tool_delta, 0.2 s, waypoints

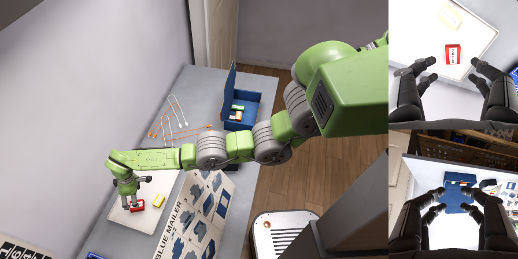R 556 779 888, -74 67 6, -8 0 -100, 28, tips 18 -22 146, 18 22 146, -18 22 146, -18 -22 146. L -333 927 391, -11 99 -6, 11 -5 -99, 64, tips 18 40 147, 18 -40 147, -18 -40 146, -18 40 146. Base. Camera 1036, -7 79 61, 100 9 0

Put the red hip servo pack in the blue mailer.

R500500500500500500501t500499500i500501500m500500500r500500500 L494504502501499497501t500500500i500499500m500500500r500500501 B500500500
